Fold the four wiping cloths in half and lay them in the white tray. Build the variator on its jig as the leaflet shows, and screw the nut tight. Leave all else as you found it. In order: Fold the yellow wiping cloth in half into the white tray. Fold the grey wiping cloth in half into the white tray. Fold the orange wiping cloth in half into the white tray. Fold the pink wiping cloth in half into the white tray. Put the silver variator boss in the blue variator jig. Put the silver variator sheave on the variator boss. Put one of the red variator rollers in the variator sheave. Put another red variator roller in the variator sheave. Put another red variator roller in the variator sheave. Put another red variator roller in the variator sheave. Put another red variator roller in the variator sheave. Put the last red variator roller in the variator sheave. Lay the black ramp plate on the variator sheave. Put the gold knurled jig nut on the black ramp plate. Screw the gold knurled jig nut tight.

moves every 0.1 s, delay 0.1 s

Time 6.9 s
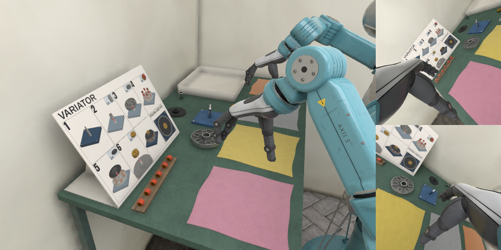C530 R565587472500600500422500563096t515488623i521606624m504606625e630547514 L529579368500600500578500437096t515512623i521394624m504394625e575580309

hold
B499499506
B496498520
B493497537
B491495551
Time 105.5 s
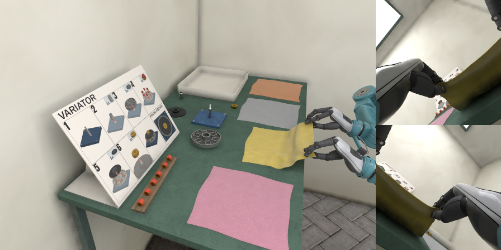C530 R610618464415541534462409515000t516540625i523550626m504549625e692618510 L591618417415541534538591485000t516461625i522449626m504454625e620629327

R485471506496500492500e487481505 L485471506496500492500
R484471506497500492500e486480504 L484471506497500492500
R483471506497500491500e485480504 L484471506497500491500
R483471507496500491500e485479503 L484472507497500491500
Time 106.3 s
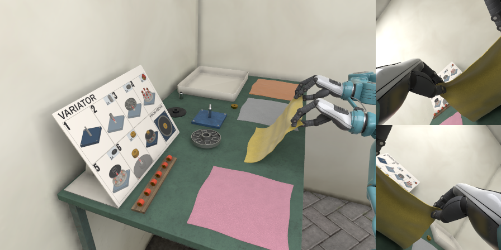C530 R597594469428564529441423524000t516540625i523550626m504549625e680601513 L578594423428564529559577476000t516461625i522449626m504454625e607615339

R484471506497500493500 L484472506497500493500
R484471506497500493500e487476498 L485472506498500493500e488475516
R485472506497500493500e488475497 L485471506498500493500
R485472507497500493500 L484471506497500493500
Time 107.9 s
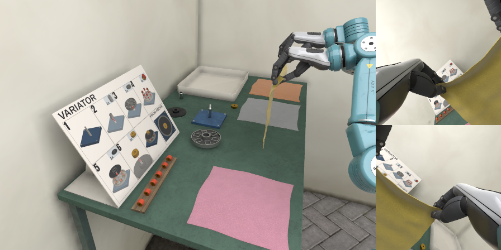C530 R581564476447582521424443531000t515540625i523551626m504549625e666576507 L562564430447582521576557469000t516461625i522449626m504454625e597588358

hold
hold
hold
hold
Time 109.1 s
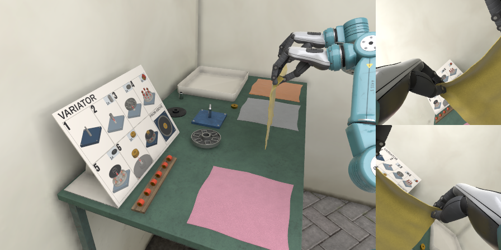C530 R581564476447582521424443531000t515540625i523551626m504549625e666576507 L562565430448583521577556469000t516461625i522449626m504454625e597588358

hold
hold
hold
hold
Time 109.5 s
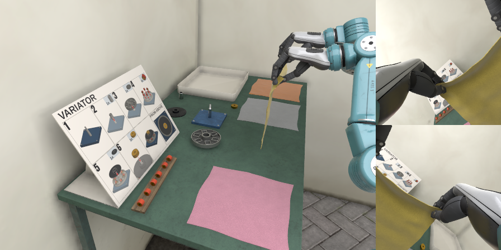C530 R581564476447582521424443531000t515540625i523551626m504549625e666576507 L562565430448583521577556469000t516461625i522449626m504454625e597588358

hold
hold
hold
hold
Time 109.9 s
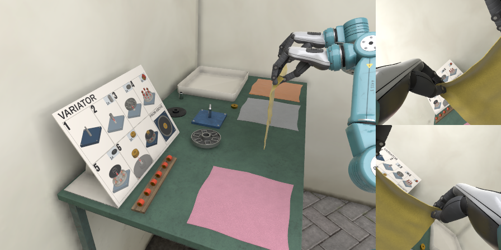C530 R581564476447582521424443531000t515540625i523551626m504549625e666576507 L562565430448583521577556469000t516461625i522449626m504454625e597588358

B505498497
B515494491
B526490484
B535486478
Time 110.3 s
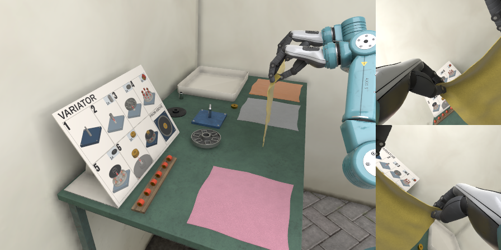C530 R579564481447582522424443532000t515540625i523551626m504549625e665576510 L560564435448582522576557468000t516461625i522449626m504454625e595588362

B543483473
B550480469
B556477465
B559475463
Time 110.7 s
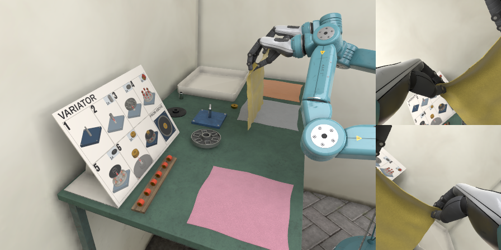C530 R573564509450582526427443539000t515540625i523551626m504549625e662576528 L550564465450583527573556461000t516461625i522449626m504454625e580588386

B560475462
B559475462
B557476464
B553478467
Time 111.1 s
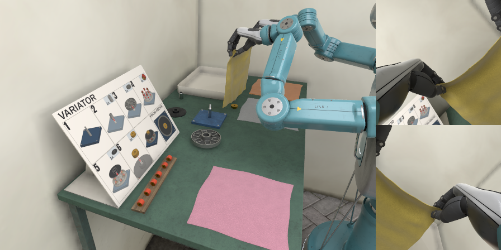C530 R569564547453582532432443547000t515540625i523551626m504549625e659576555 L541565506454583532568556453000t516461625i522449626m504454625e562588424

B548481470
B541484474
B532487479
B522491486
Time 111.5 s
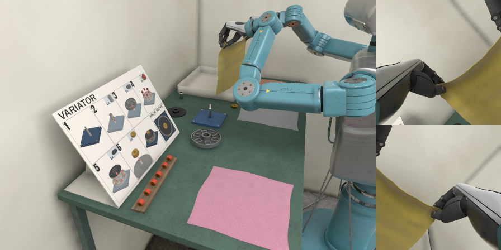C530 R569565577456583536437444553000t515540625i523551626m504549625e660576578 L537565538457583536564556447000t516461625i522449626m504454625e550588456

B512495492
hold
hold
hold
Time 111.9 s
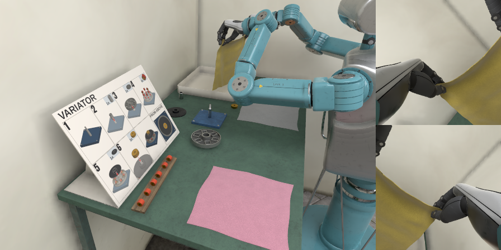C530 R570564583457582537438443554000t515540625i523551626m504549625e661576584 L537565545458583537562556446000t516461625i522449626m504454625e547588466

hold
hold
hold
hold
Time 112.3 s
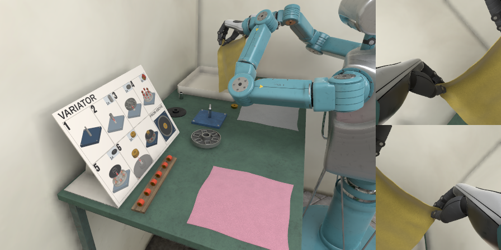C530 R570564583457582537438443554000t515540625i523551626m504549625e661576584 L537565545458583537562556446000t516461625i522449626m504454625e548588466

hold
hold
hold
hold
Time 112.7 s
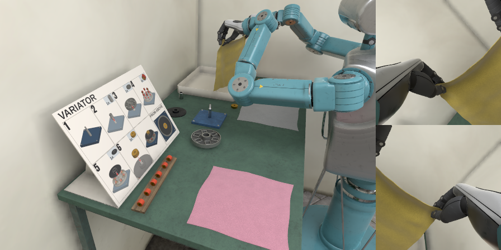C530 R570564583457582537438443554000t515540625i523551626m504549625e661576584 L537565545458583537562556446000t516461625i522449626m504454625e547588466

hold
hold
hold
hold
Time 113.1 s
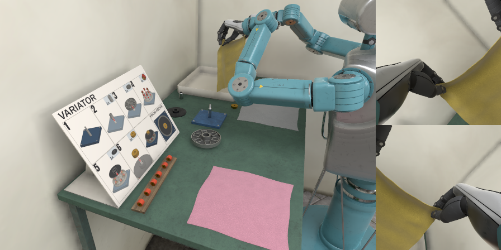C530 R570564583457582537438443554000t515540625i523551626m504549625e661576584 L537565545458583537562556446000t516461625i522449626m504454625e547588466

hold
hold
hold
hold
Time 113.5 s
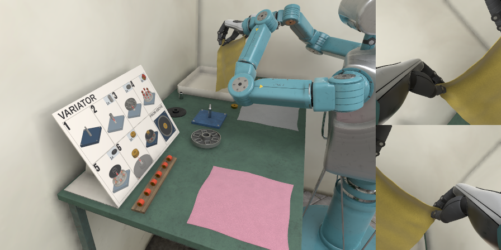C530 R570564583457582537438443554000t515540625i523551626m504549625e661576584 L537565545458583537562556446000t516461625i522449626m504454625e547588466

hold
hold
hold
hold
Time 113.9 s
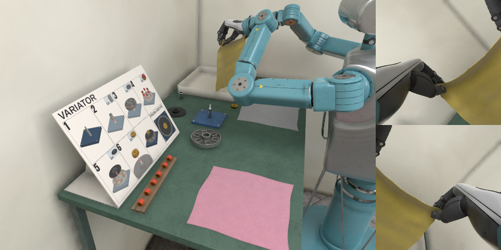C530 R570564583457582537438443554000t515540625i523551626m504549625e661576584 L537565545458583537562556446000t516461625i522449626m504454625e547588466

hold
hold
hold
hold
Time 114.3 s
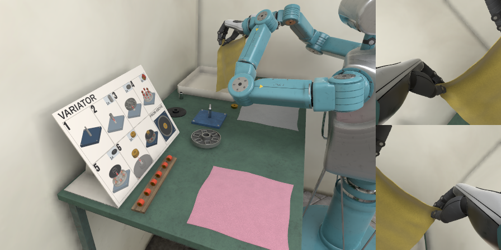C530 R570564583457582537438443554000t515540625i523551626m504549625e661576584 L537565545458583537562556446000t516461625i522449626m504454625e547588466

hold
hold
hold
hold
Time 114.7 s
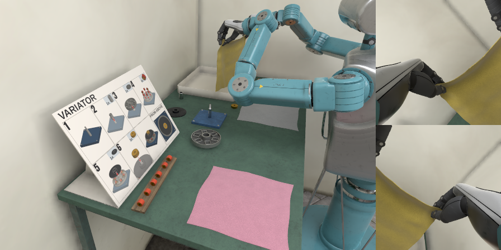C530 R570564583457582537438443554000t515540625i523551626m504549625e661576584 L537565545458583537562556446000t516461625i522449626m504454625e547588466

hold
hold
hold
hold
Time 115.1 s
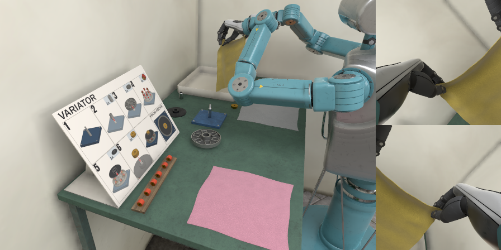C530 R570564583457582537438443554000t515540625i523551626m504549625e661576584 L537565545458583537562556446000t516461625i522449626m504454625e547588466

hold
hold
hold
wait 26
R500500504500499500500 L501500503500499500500
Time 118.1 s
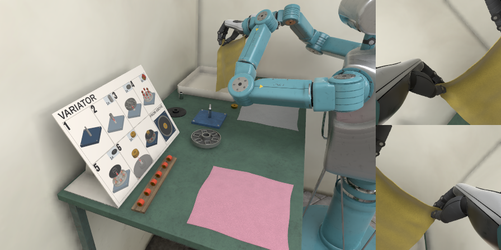C530 R570564583457582537438443554000t515540625i523551626m504549625e661576584 L537565545458583537562556446000t516461625i522449626m504454625e547588466

R501500508 L503500507
R501500514500498500500 L505500511500498500500
R501501518500497499500 L505501514499497499500
R501501520499496499500 L506501517499496499500e506488513
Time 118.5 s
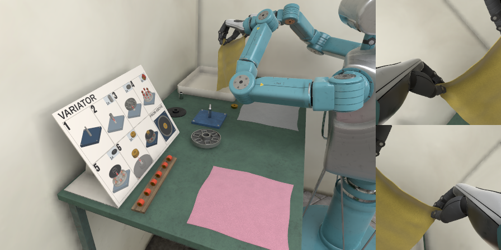C530 R570564587456582536437443553000t515540625i523551626m504549625e662576585 L538565548457583536564556447000t516461625i522449626m504454625e549587469

R501501522499496499500 L507500518500496499500e505484511
R501501522500496499500 L507500517500496499500e507487512
R501501521500496499500 L506501517499496499500
R501502520499496499500 L505502516499496499500
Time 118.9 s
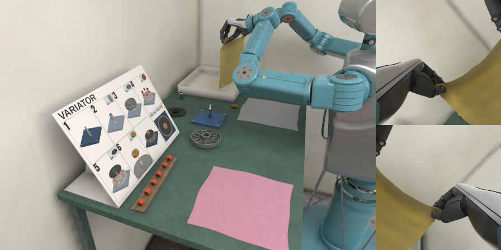C530 R571565596456584532432445549000t515540625i523551626m504549625e667577587 L541565556456584532568554451000t516461625i522449626m504454625e552582474

R501502519499497499500 L505503515499497499500
R501502517499497499500 L505502514500497499500
R500502515499497499500 L504502513500497499500
R500503514499498499500 L503503511499498499500
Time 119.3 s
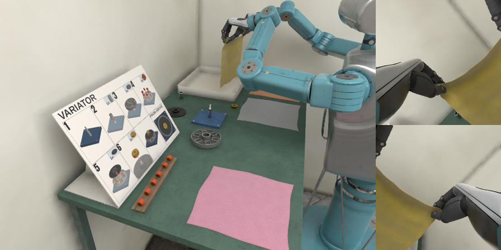C530 R571566604456585529429447547000t515540624i523551626m504549625e670578588 L543566562456585529571553454000t516461625i522449626m504454625e557579480

R500504512499498499500 L503504510499498499500
R499504511499498498500 L502503509499498499500
R499504510 L502503508499499498500
R498504507499499499500 L501504506499499498500
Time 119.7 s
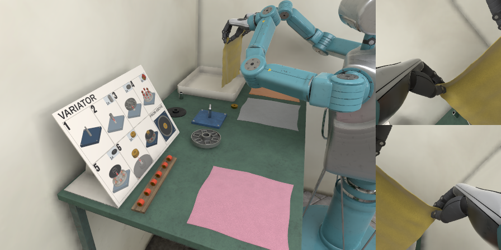C530 R571567609457586526427450545000t515540624i523551626m504549625e671578588 L544567566457586526574551455000t516460625i522449626m504454625e561578484

R498504505499499498500 L500504504
R498505504499499498500 L500505503499500499500e500497500
R498506502499500498500 L499506502499500498500e498496498
R498510502499500498500 L498509501499500498500e497497498
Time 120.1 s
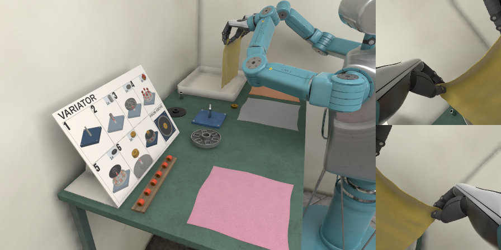C530 R570569611459588524425452545000t515540624i523551626m504549625e670578588 L545570568459588525575548455000t516460625i522449626m504454625e562577485

R498513502499500498500 L498513501499500497500e497501497
R498514501499500498500 L498514501
R499513500499500498500 L499514501499500498500
R499511500 L499511500
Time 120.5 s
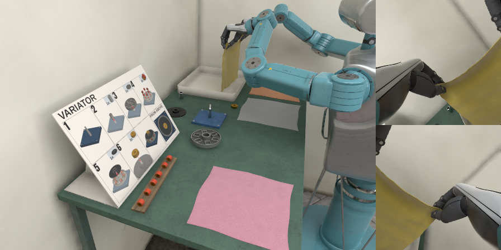C530 R570575611461589523423455546000t515540624i523551626m504549625e670579588 L544575568461589523577545454000t516460625i522449626m504454625e561577484

R499508501500500499500 L499507500499500499500
R500503500500500499500
L500501500
hold
